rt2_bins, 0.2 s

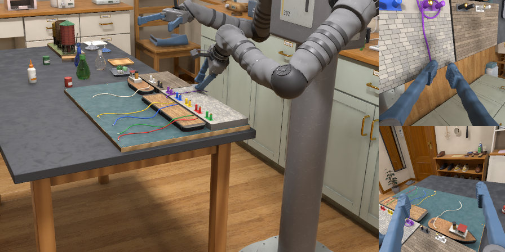R 444 -415 1049, 84 54 -7, 54 -84 6, 124. L 364 -189 867, 11 -62 -77, -28 -77 58, 17. Camera 1234 1482 1430, -41 -83 -36, -90 44 2

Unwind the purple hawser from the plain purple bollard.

0 128 128 128 128 128 128 0 114 140 127 128 128 128 220
